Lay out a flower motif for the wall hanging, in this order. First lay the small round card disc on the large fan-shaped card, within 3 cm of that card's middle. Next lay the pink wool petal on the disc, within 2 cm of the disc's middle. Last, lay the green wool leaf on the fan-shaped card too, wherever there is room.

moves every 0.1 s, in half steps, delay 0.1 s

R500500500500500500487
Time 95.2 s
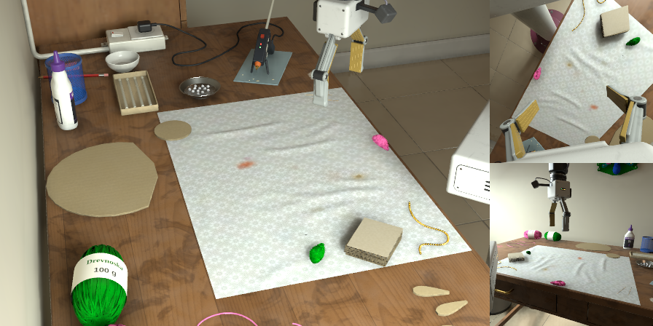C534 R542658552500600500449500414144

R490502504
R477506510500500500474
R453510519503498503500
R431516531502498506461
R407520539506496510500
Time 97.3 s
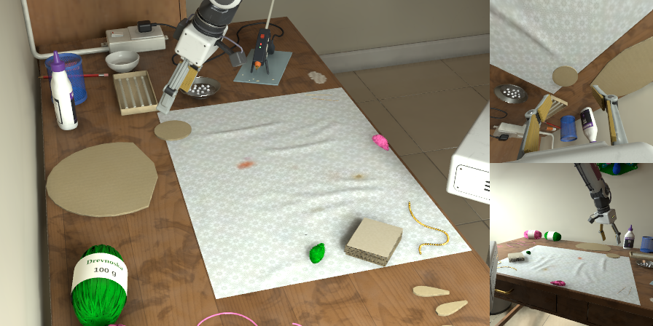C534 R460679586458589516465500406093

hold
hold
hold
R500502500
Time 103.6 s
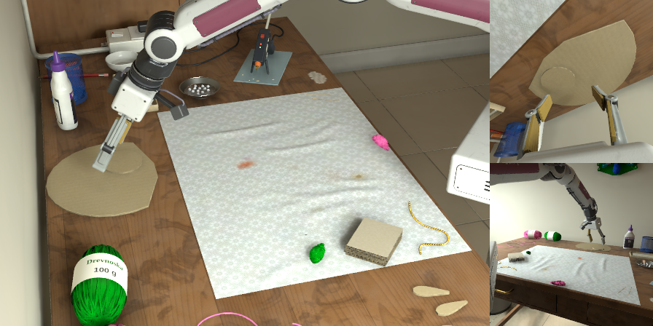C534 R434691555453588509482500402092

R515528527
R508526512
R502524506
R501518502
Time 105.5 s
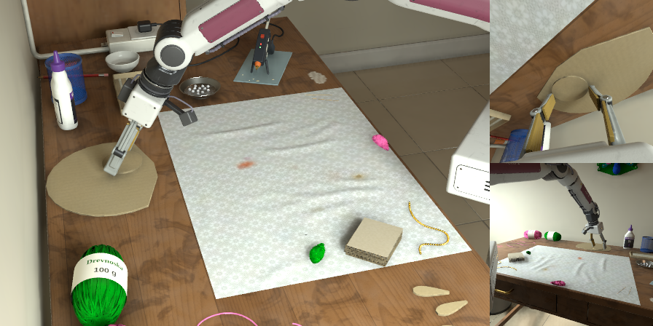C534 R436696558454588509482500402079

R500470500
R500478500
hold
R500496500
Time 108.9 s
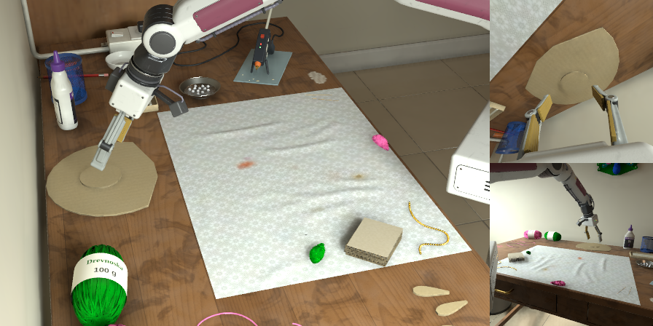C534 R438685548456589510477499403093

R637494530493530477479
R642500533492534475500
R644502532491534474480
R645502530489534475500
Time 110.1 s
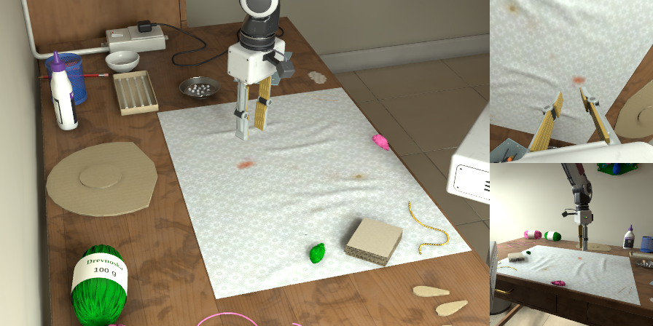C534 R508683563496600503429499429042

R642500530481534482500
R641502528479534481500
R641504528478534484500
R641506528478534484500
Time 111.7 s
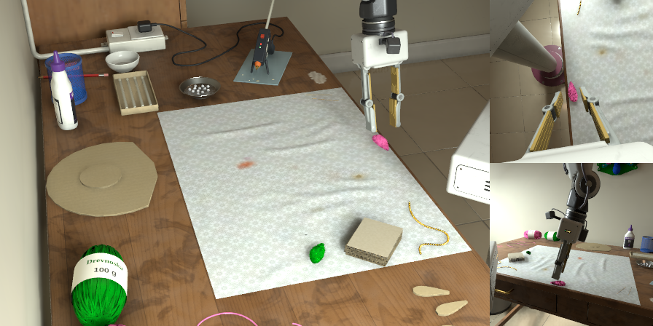C534 R569689575509597476407500464042

R500512500
R500524500
R500534500499502498500
R500534500
R498528501502502499500
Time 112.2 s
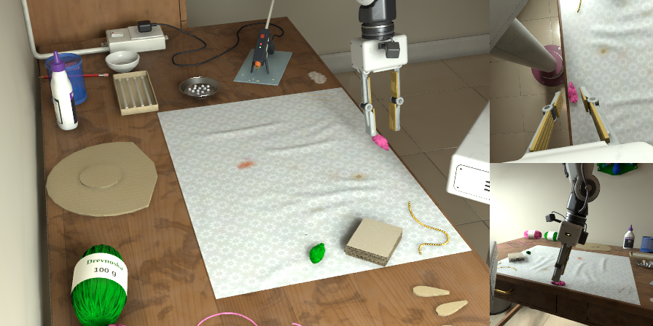C534 R569693575509596475406500465042

R498522501
R500516500
R500512500
R500508500
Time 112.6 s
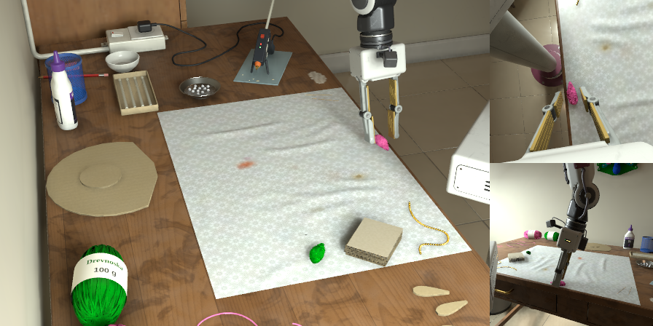C534 R568696575510597476406501465042

hold
hold
R500500500500500500474
hold
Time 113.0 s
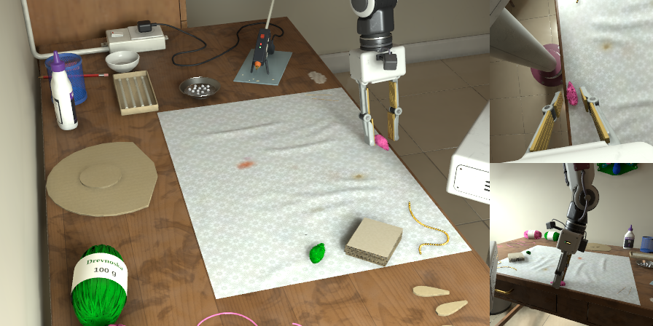C534 R568697575510597476406501465042

hold
hold
hold
hold
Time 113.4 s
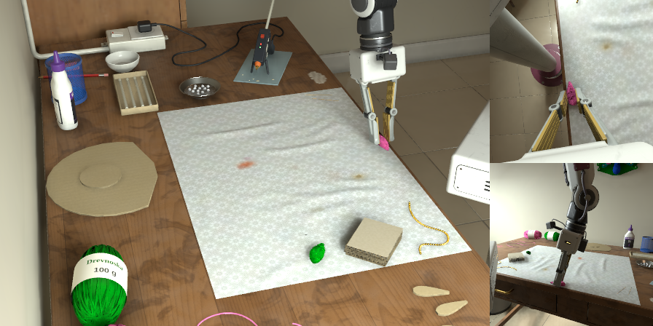C534 R568697575510597476406501465019

R500498500
R500490500
R500480500
R500466500
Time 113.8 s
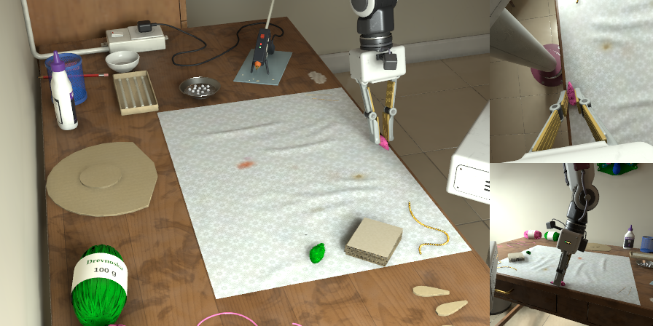C534 R568696575510597476406501465018

R500456500
R500456500
R500462500
R500478500
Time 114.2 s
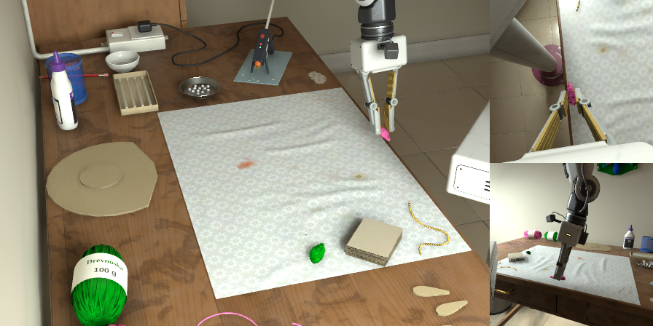C534 R568690575509597476406501465018

hold
hold
R500498500
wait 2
R485498497
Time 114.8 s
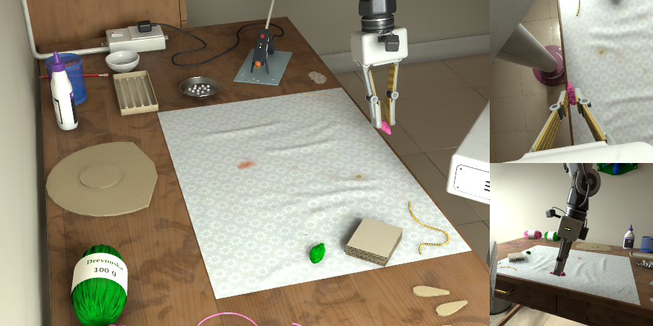C534 R568687575510597476406501465018

R468498493498502501500
R441494487498506501500
R422492483497512500500
R399490479497522500500
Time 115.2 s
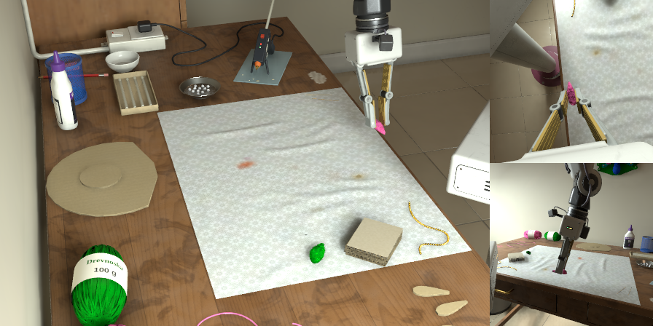C534 R563687574509596475406500467018

R383488475496532498500
R376488473494540500500
R373490473493544501500
R373492473493548501500
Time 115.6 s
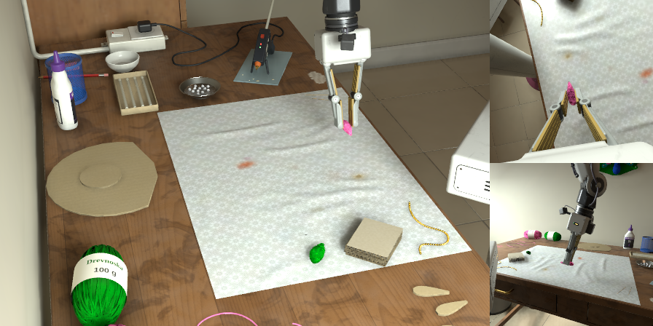C534 R544685570506596472401501484018

R373494473493548501500
R371494474494550502500
R373496473493548504500
R371498474493550504500
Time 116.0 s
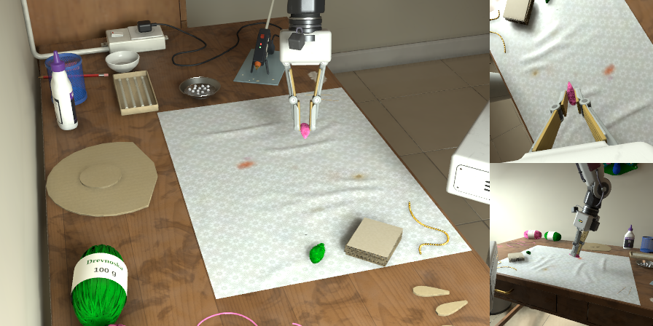C534 R523684565498595468401501511018

R373498473493550504500
R371498474494550505500
R374498474494548505500
R373500475494548505500
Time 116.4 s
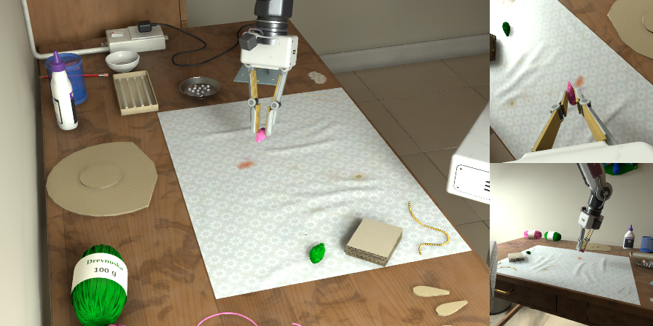C534 R502683561487594467408501538018

R373500475494550505500
R373500475495550507500
R373498475495550507500
R370498475495550507500
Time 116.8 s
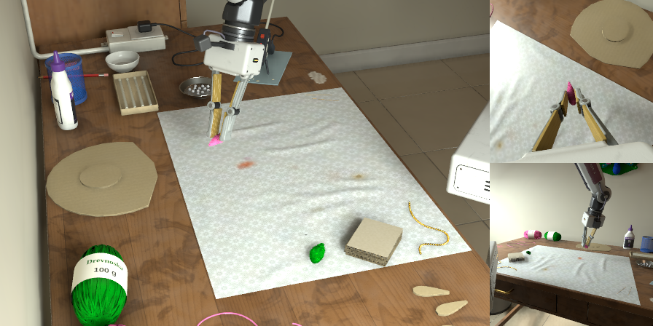C534 R481683557477592469422501562018

R371498477495550507500
R373500475495548507500
R371500477497548508500
R370502475498546507500
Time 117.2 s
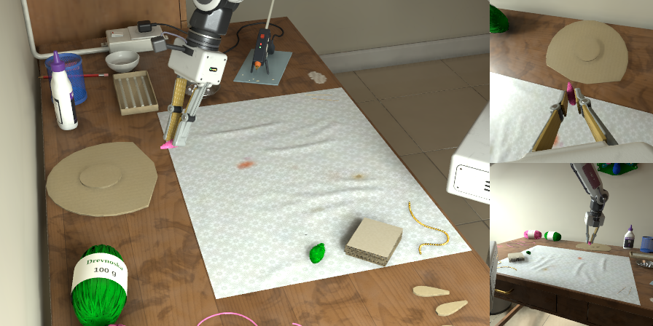C534 R460683552467591475441501581018

R371504477498544507500
R385512478498536507500
R402520482500526506500
R422528486500516506500
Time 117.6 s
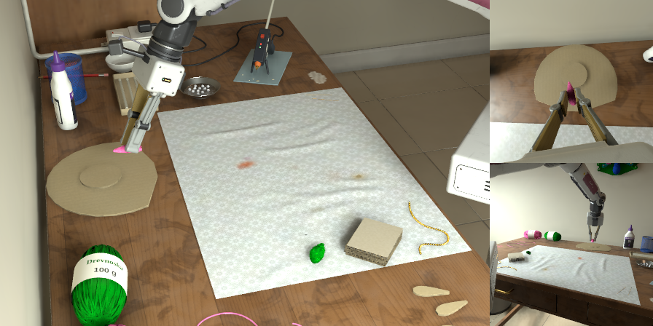C534 R440684548459590482462501592018

R441536490
R461542494500504503500
R480540499
R492532499
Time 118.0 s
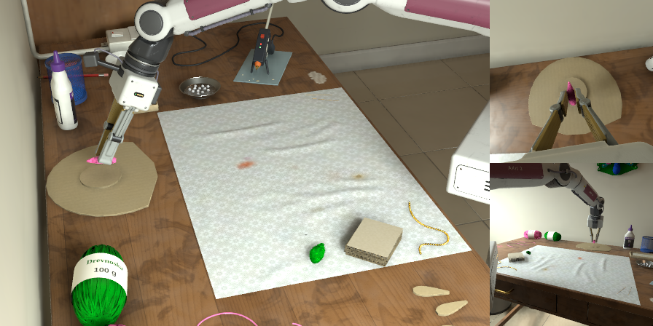C534 R431690547457589484467501594018

R497522500
R497516500
R498510501
hold
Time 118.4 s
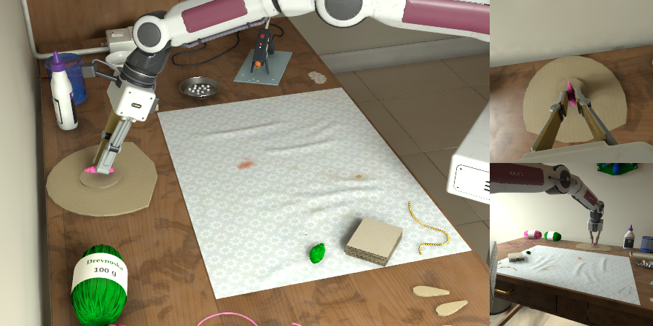C534 R430694547457589484467501594018

R500502500
hold
hold
R500504500
R500506500500500500524
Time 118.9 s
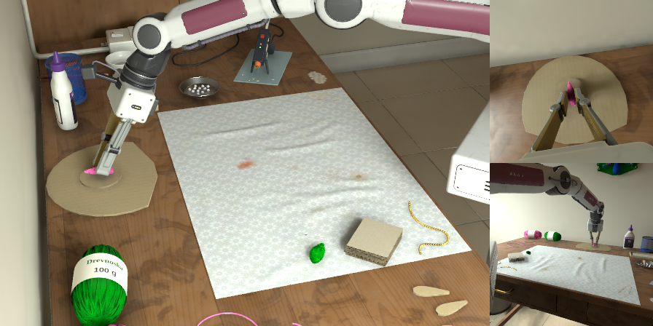C534 R430694547457589484467500594018

hold
hold
hold
R500502500
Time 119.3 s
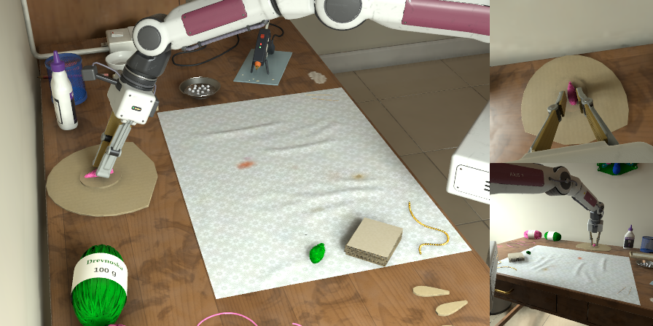C534 R430695547457589484467501594042

hold
R500498500
R500480500
R502460499
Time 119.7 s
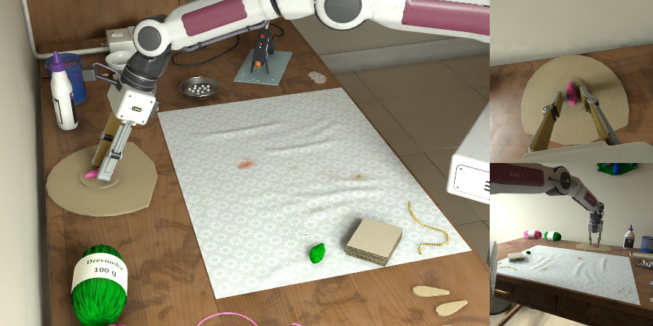C534 R430695547457589484467501594042

R513440491502498499500
R531432481503496497500
R559438462503490492500
R586450447505484488500
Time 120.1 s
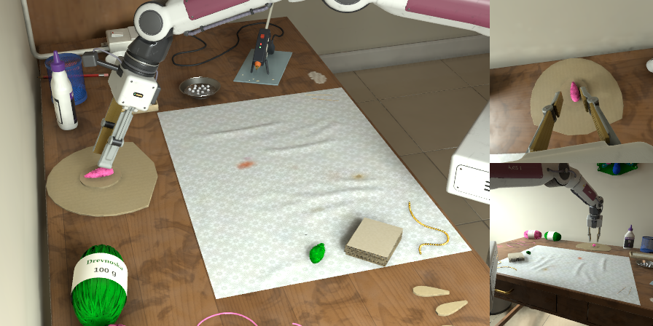C534 R434685544458589485465500594042

R607470434507476483500
R617484428509470479500
R623496425512464477500
R625502424513464475500
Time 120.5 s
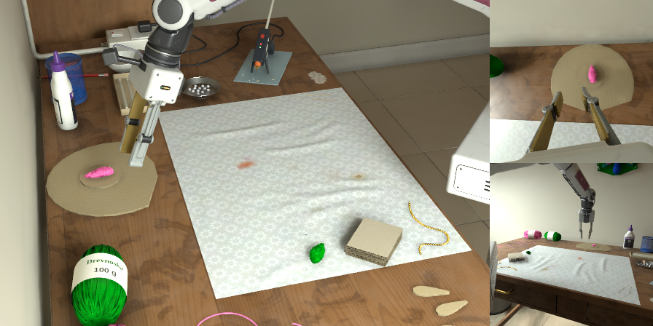C534 R452681533469594483451500587042

R626502425516462476500
R625502424516464476500
R623502425517464477500
R623502425519464479500
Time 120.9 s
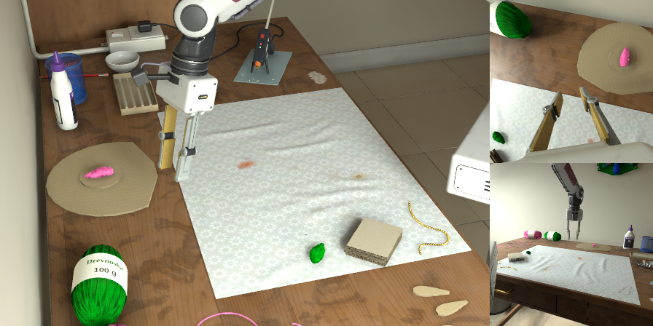C534 R472681520484598487434499576042

R624502427520464480500
R622502426520464480500
R622502426521464482500
R622502426521464482500
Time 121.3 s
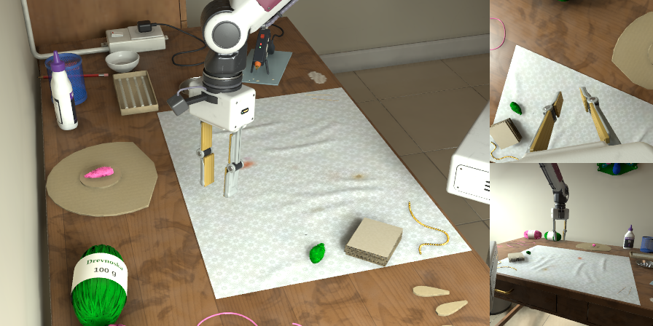C534 R492681508496600496420499560042

R622504426522464483500
R620510428522464486500
R616518429522468489500
R610528434518472490500
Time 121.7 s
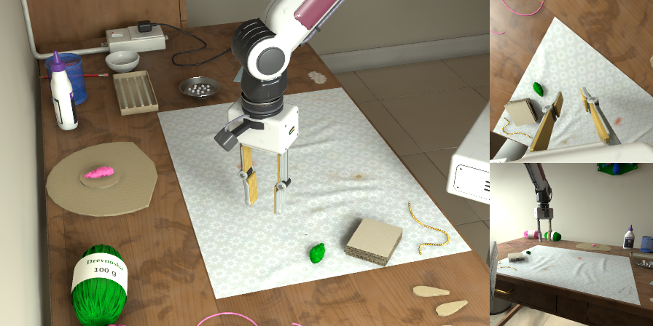C534 R512683496503599510410499543042

R593532443515480493500
R574532457509486495500
R552528468
R537524479
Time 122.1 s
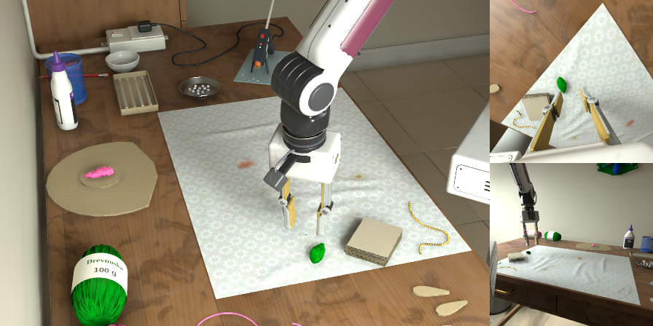C534 R526688488505598517406499534042

R521516487
R512508492
hold
hold
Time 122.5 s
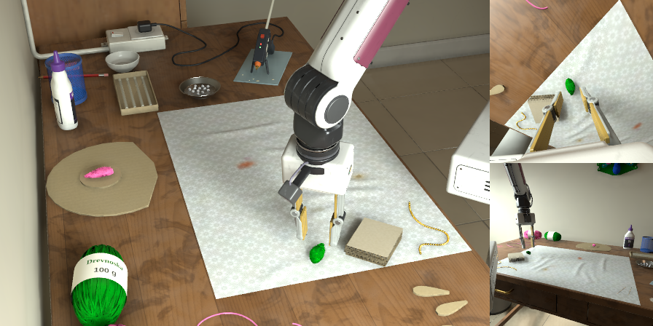C534 R529690486505598517406499533042

hold
R498510501
R498522501
R498530501499500498500
R500530500
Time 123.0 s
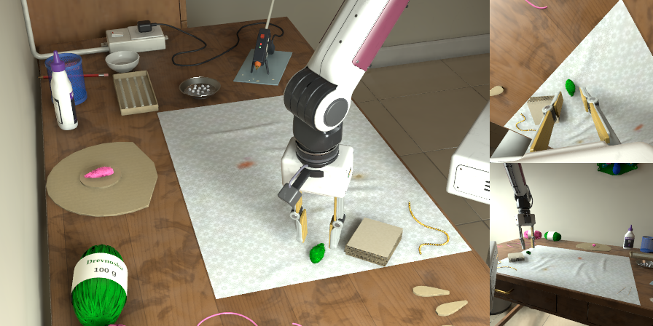C534 R528692486506598517406500534042

R500526500
R500522500
R500516500
R500512500
